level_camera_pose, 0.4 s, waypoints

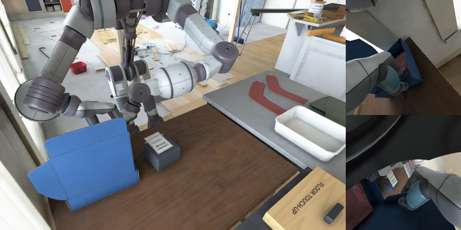R -184 506 522, 44 86 -26, 63 -8 78, 3, tips 21 41 154, 24 75 155, 8 54 93. L -201 672 633, 14 97 -19, 79 0 61, 0, tips 21 -42 153, 25 -67 155, 9 -56 79. Base. Camera 736, 2 61 79, 100 -3 0
R454627381544586474563492578003t500500500i500500500m500500500 L450668408514597481579500561000t500500500i500500500m500500500 B500500500

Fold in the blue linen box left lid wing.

R453626378541586472567492574001t500500499i500497499 L450669408514597482579500561000t503491498i502511497
